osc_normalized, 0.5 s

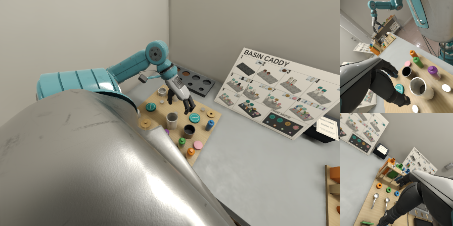R 461 -371 201, 1 0 -100, 100 0 1, 96, tips 15 -12 123, 21 106 124, 4 106 125. L 306 286 151, 1 0 -100, -34 94 0, 70, tips 15 -4 126, 21 -88 125, 4 -90 125. Base. Camera 106 59 538, 32 47 -82, 83 -56 0

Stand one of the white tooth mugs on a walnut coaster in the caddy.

[0.000, 0.000, 0.000, 0.000, 0.000, 0.000, -1.00, 0.000, 0.000, 0.000, 0.000, 0.000, 0.000, 0.000, 0.000, 0.000, -0.160, -0.001, -0.158, -0.006, 0.008, 0.001, -0.41, 0.001, -0.003, -0.004, 0.000, -0.005, 0.000, 0.000, 0.007, 0.000, 0.000, 0.000, 0.000]
